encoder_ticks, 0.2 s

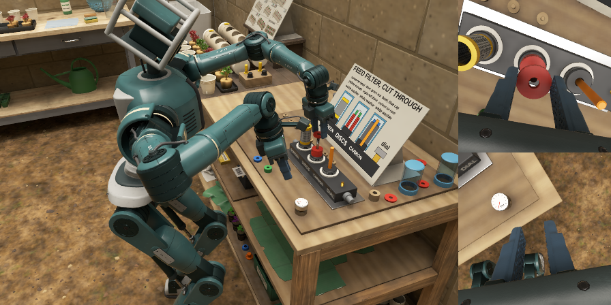R joints 139 67 -119 126 -82 81 56, 405 -268 235, 34 1 -94, 1 -100 -1, 23. L joints 107 11 -104 73 -81 85 89, 547 41 169, 15 9 -98, 48 -88 -1, 36. Torso joints 334. Base. Camera 306 -1074 834, -5 83 -55, 100 3 -4
3627,2806,691,3485,1113,2968,2682,23,3262,2175,866,2881,1121,3016,3056,36,334,0,0,2048

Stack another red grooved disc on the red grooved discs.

3627,2806,691,3485,1113,2968,2682,23,3252,2175,861,2886,1113,3006,3061,29,334,0,0,2048
